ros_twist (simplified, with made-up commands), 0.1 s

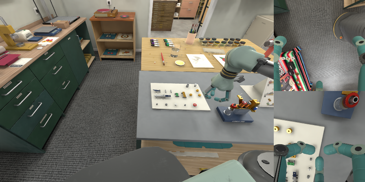R 367 -532 102, 0 0 -100, -76 65 0, 20, tips 0 -18 133, 16 9 132, -15 9 133. L 336 443 398, 0 0 -100, 0 -100 0, 142, tips 0 82 147, 71 -41 147, -71 -41 147. Base. Head -18 45. Camera 101 -26 566, 67 -22 -71, -31 -95 0

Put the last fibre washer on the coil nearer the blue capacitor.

right_twist: {linear: {x: 0.064, y: 0.095, z: -0.132}, angular: {x: -0.01, y: 0.00, z: -0.05}}
right_gripper: {position: 0.020}
right_thumb: {thumb_x: 0.000, thumb_y: 0.000, thumb_z: 0.000}
right_index: {index_x: 0.000, index_y: 0.000, index_z: 0.000}
right_middle: {middle_x: 0.000, middle_y: 0.000, middle_z: 0.000}
left_twist: {linear: {x: 0.000, y: 0.000, z: 0.000}, angular: {x: 0.00, y: 0.00, z: 0.00}}
left_gripper: {position: 0.142}
left_thumb: {thumb_x: 0.000, thumb_y: 0.000, thumb_z: 0.000}
left_index: {index_x: 0.000, index_y: 0.000, index_z: 0.000}
left_middle: {middle_x: 0.000, middle_y: 0.000, middle_z: 0.000}
cmd_vel: {linear: {x: 0.000, y: 0.000}, angular: {z: 0.00}}
head: {pan: 0.00, tilt: 0.00}
